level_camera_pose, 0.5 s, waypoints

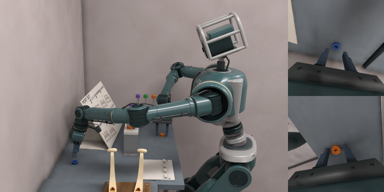R 120 751 1693, 1 100 0, -98 1 18, 45. L -313 705 1355, -21 98 2, 0 2 -100, 44. Base. Camera 1525, 1 29 96, 100 -2 0
R530688673501600500402501518045 L422676589479598502500502400044 B500500500

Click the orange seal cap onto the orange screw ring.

R530688673501600500402501518018 L422676589479598501500501400044
